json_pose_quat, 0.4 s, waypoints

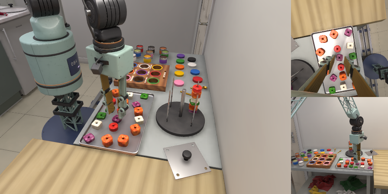R 570 -480 921, 0 0 -100, -94 34 0, 42. Camera 768 -981 1365, -14 79 -59, 98 18 1
{"arm": {"position": [0.570, -0.480, 0.921], "rotation": [0.001, 0.575, -0.818, -0.001], "gripper": 0.042}}

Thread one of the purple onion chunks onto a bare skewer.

{"arm": {"position": [0.570, -0.479, 0.894], "rotation": [0.001, 0.586, -0.810, -0.001]}}
